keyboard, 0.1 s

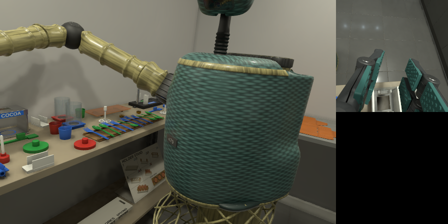R -486 231 484, 44 71 -55, -78 0 -62, 35. Base. Camera 404, 3 26 96, 99 -10 0

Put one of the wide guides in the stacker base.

> d7 r7 w11 k1 q2 j3 z31
